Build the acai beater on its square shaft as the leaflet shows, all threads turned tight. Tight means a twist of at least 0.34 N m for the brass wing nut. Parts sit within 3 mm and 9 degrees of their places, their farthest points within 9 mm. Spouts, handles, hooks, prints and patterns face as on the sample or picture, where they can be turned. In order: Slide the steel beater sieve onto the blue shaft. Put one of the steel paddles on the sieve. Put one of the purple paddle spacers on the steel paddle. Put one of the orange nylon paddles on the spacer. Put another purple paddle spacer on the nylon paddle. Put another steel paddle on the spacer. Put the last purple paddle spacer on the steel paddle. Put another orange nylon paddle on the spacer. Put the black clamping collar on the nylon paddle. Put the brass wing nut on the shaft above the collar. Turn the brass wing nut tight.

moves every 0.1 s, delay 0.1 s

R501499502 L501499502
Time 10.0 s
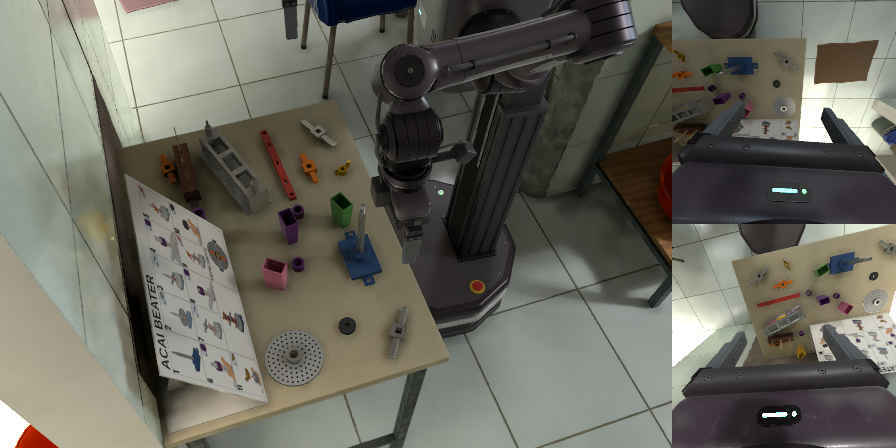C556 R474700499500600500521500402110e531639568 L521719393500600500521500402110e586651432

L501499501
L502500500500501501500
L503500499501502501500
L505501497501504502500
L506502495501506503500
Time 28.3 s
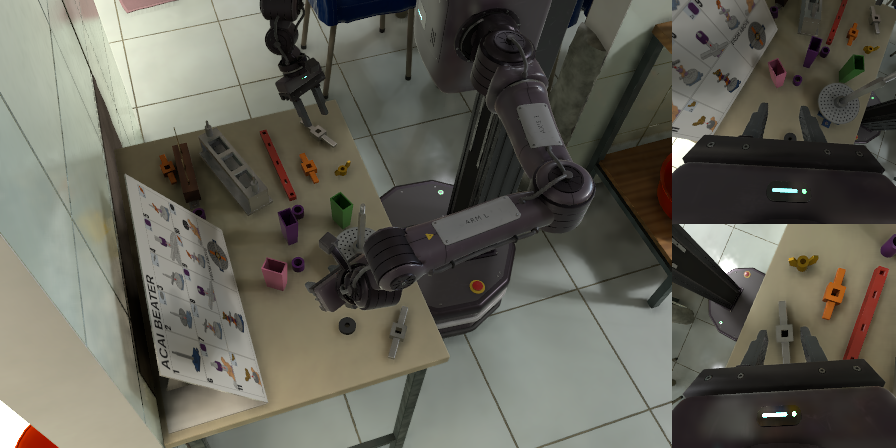C556 R486804530536587465430501429046e480703616 L490771401459576550577500564044e584709403

R502523500
R501520501
R500515502
R501509501499500501460
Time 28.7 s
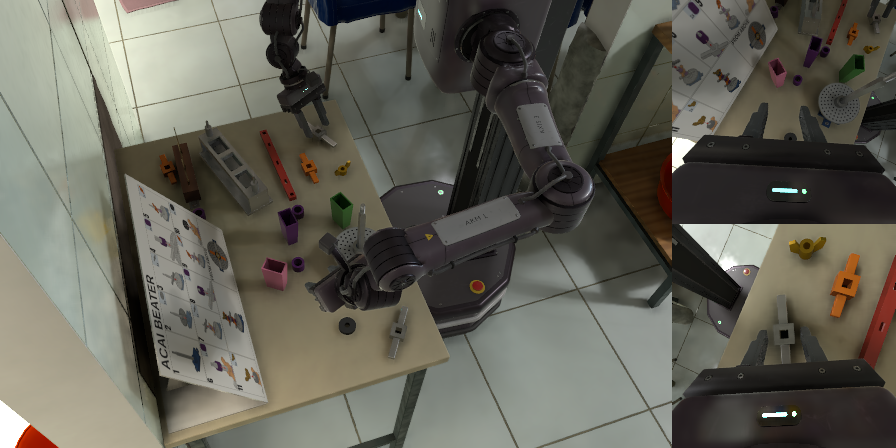C556 R486812530536587466430501429046e479707614 L489771401459577550577500564044e584709403

R501504501500500501460
R501500501500500500460
hold
hold
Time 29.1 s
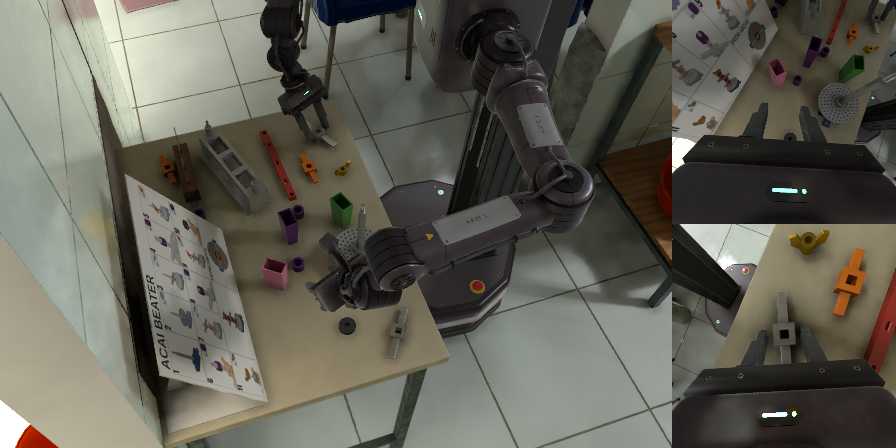C556 R486814530536587465430501429036e479709614 L490771401459576550577500564044e584709403

R500499501500500500464
hold
R501499501
R502492501
R502479500500501500500
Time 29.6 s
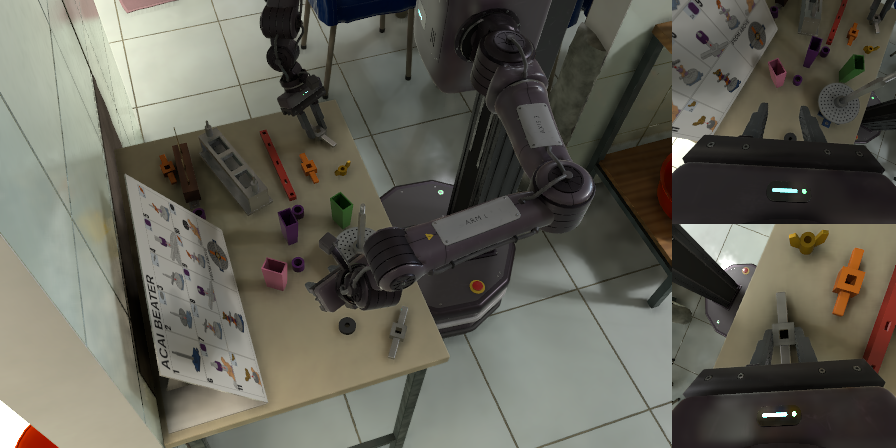C556 R486814530536587465430501429029e479709614 L489771401459576550577500564044e584709403

R505466495500504500500
R511455488500510500500e506482511
R514452484500514500500e507483510
R515456482499515500500e506486506
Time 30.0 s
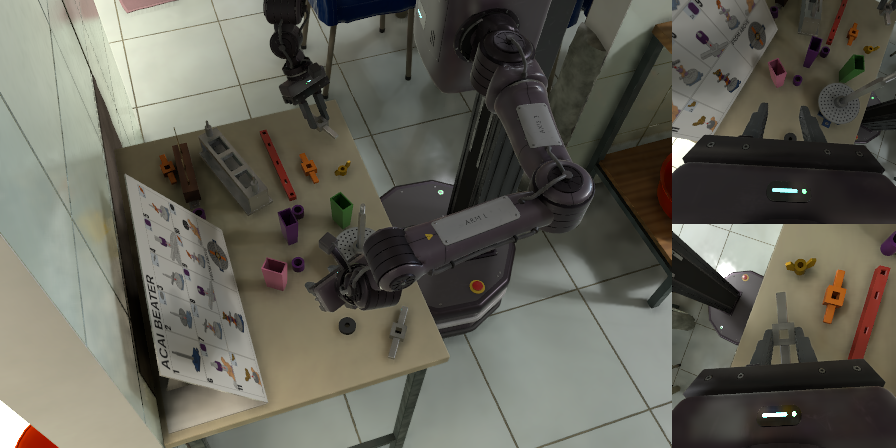C556 R489800527533587463425501434029e481703618 L489771401459576550577500564044e584710403

R513467484499513500500
R509478489500509500500
R506489495500505499500
R503495498
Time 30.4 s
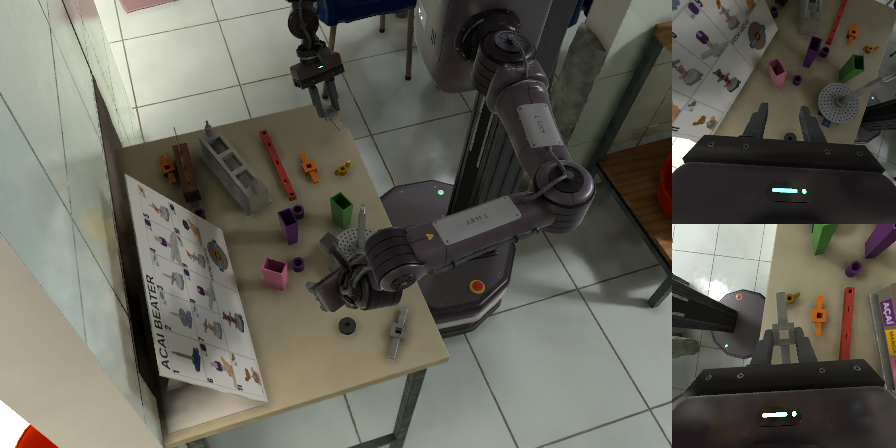C556 R494785520525587457413500450029e483698620 L490771401459576550577500564044e584710403

R501498500499501500500
hold
hold
hold
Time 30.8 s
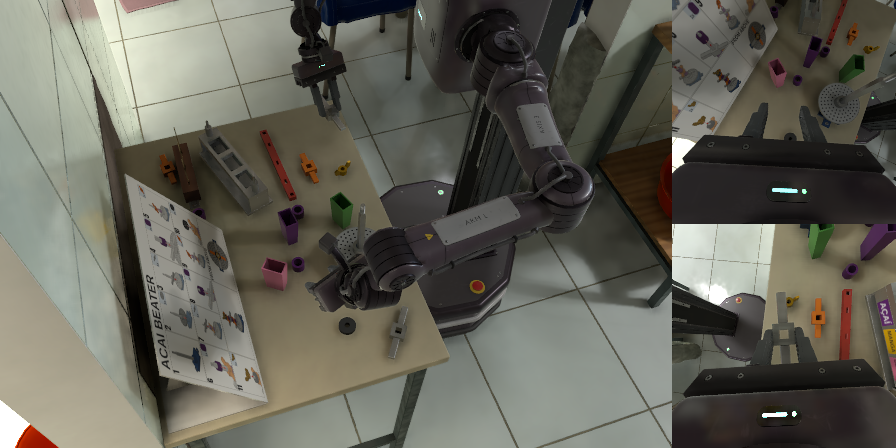C556 R494784519524587456412501452029e483698620 L489771401459577550577500564044e584710403

hold
R501500502
hold
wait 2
R501499501 B502502504
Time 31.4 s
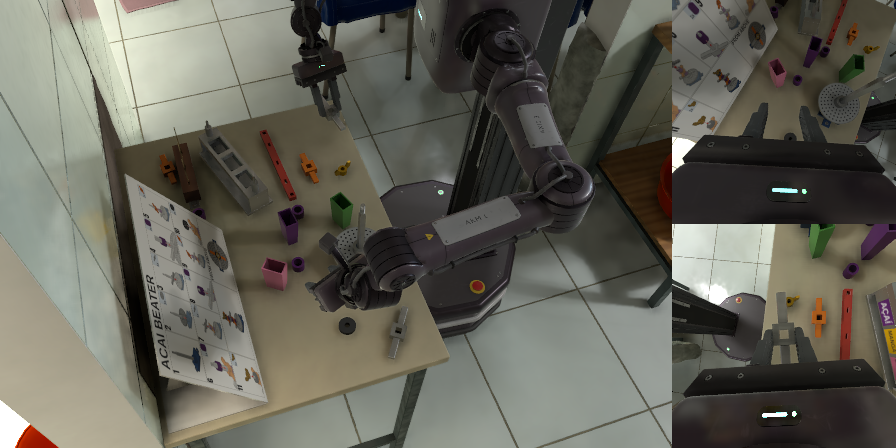C556 R494784519525587456412501452029e483698621 L489771401459576550577500564044e584710403

B508508517
B516516534
L500502497500500500500 B523524549
B528529559
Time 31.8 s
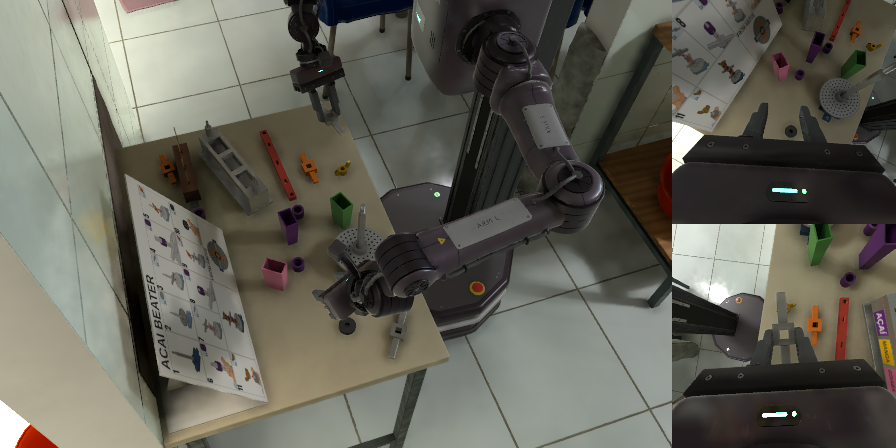C556 R493784512527586457415500448029e476698611 L494770394456577547573500568044e588710400

B530531564
B529531563
B526528557
B520521545
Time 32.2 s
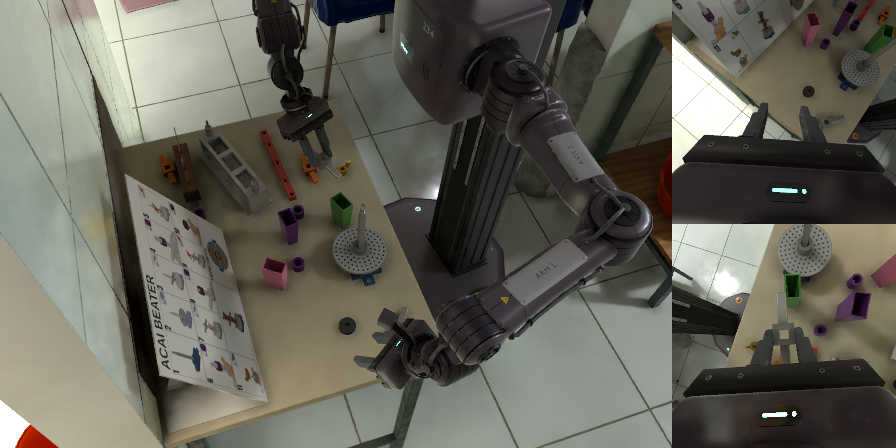C556 R490785475535587465428501431029e451698566 L516772359448577537558500582044e609710386

B513513529
B505505512
hold
hold
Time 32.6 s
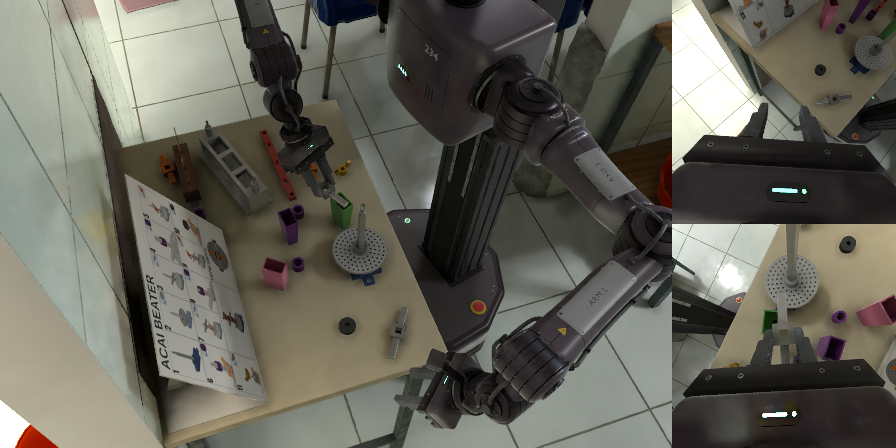C556 R491785463538587467433501425029e447698556 L526772349445576533551500586044e615710384

hold
hold
hold
hold
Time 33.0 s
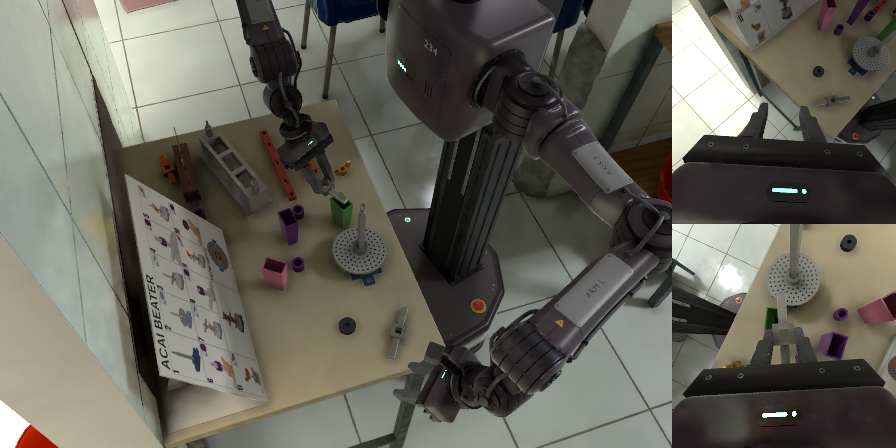C556 R491784464538587467433501426029e447698556 L526771350445577533552500586044e614710384

hold
hold
hold
R501489500
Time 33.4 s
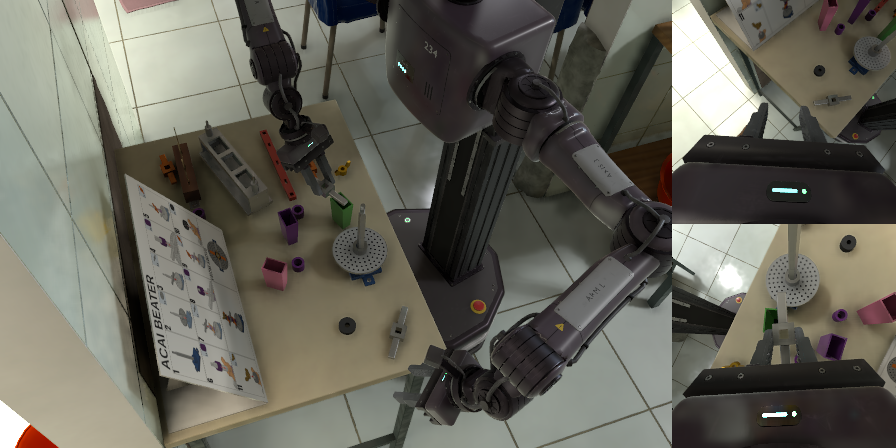C556 R491784464538587467433500426029e447698556 L526771350445577533552500586044e614710384

R503477499500502500500
R507467496500506501500
R512461494499509500500
R519458489499513500500
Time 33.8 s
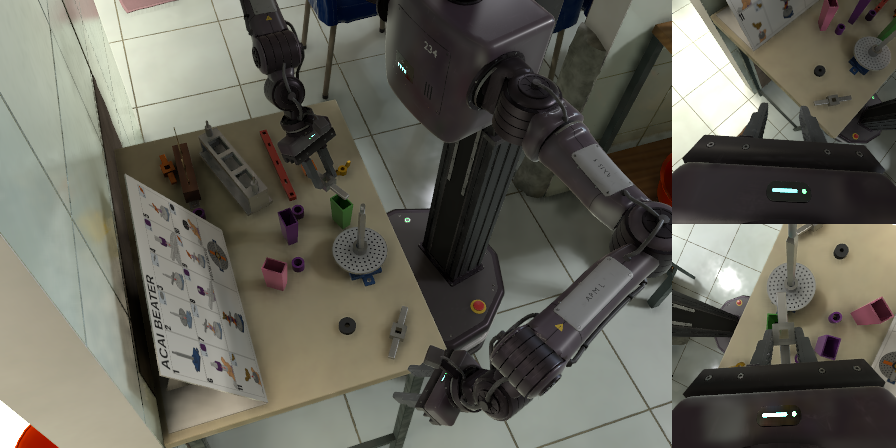C556 R493774462535587464429500430029e448693557 L525771350445577533552500586044e614710384

R523461486500517500500
R526467483500520500500e504478476
R527474483500521499500e505478471
R525486485500519499500e506483467
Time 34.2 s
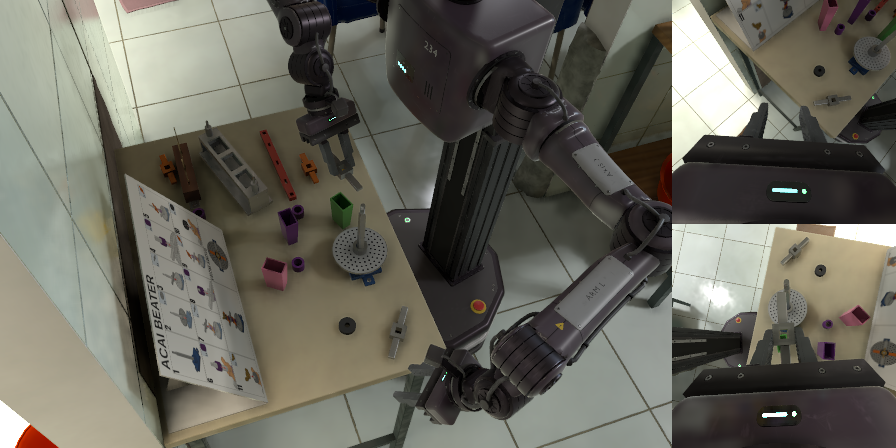C556 R502760456526587457415500448029e450686551 L526771350445577533552500586044e614710384

R520497489500515500500
R512504494499510500500
R506508498
R502506501
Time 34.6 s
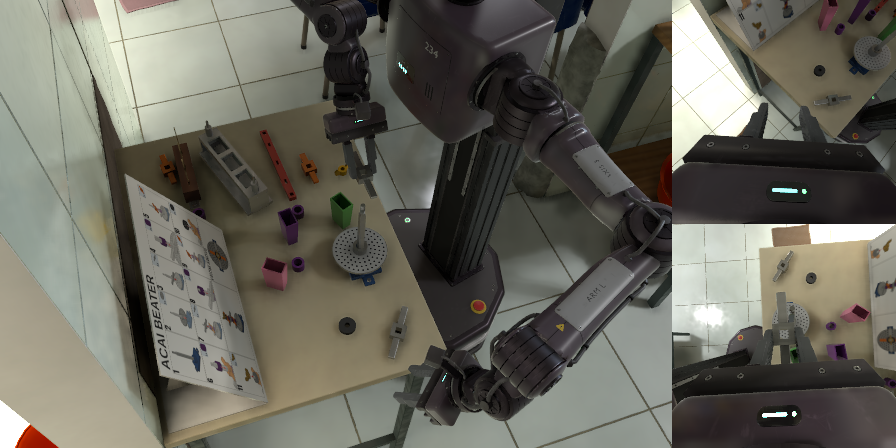C556 R511758450515587452405500469029e452681538 L526772350445577533552500586044e614710384

R500501502500501500500
hold
R501499501
R500499499
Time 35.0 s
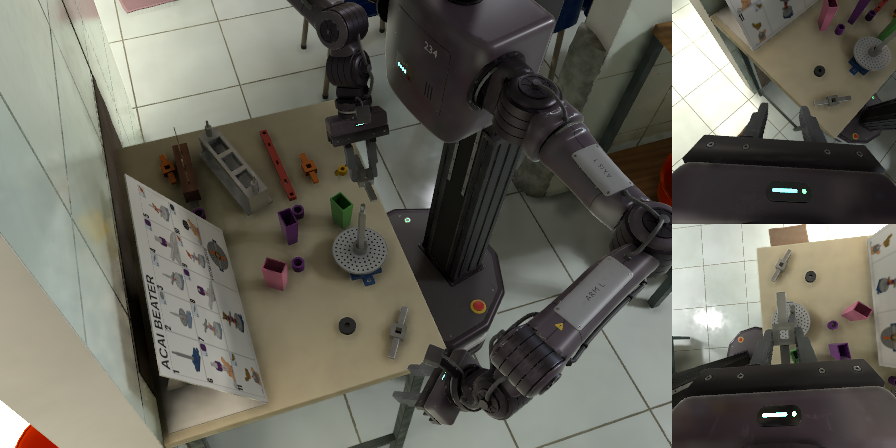C556 R511759451515587452405500470029e452681537 L526771350445577533552500586044e614710384

R499500490
R499500480
R499502475
R499504476
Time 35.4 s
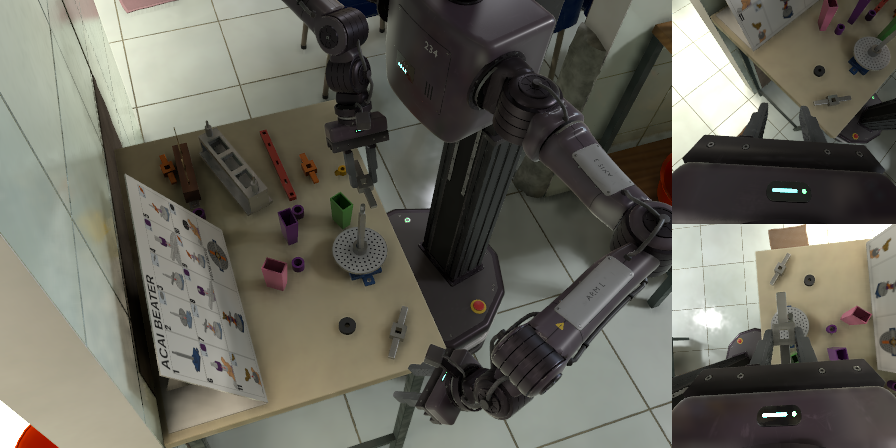C556 R511759444515587453405500470029e453682530 L526771350445577533552500586044e614710384

R500507486
R500508497
R500508502
R500507503
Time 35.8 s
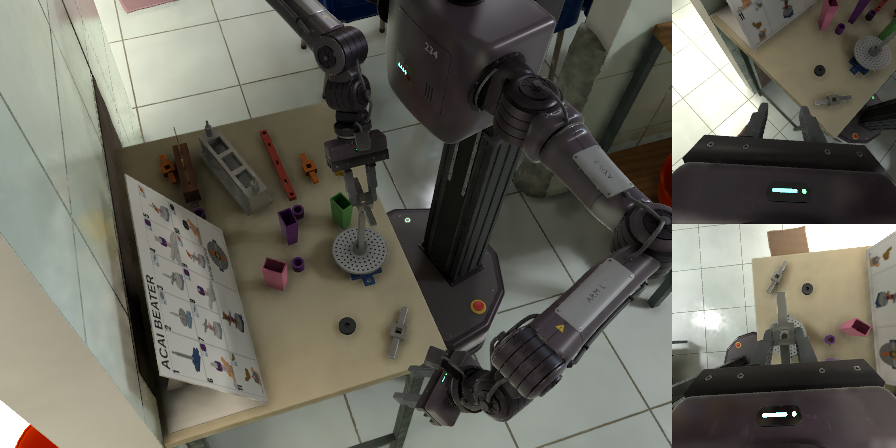C556 R510762438515587453405500470029e453684527 L526772350445577533552500586044e614710384

R501509502
R501512501
R500514501
R500515502
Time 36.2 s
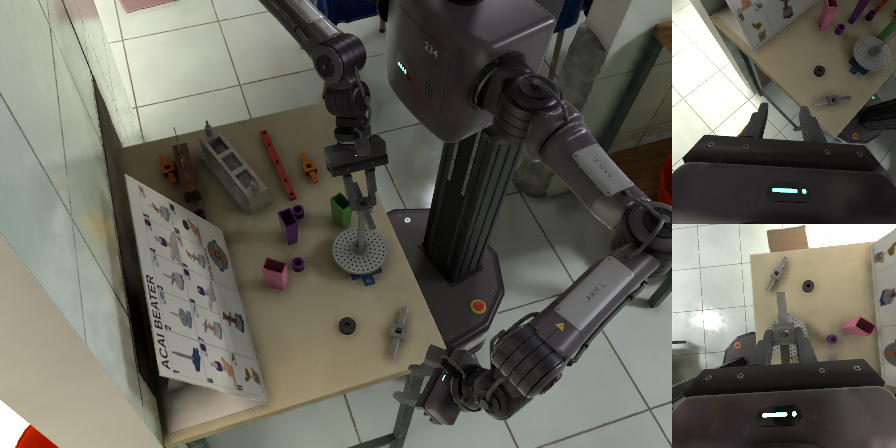C556 R510768438515587452405500470029e452687525 L526771350445577533552500586044e614710384

R500518502e499508494
R501521502
R501526501
R501531501
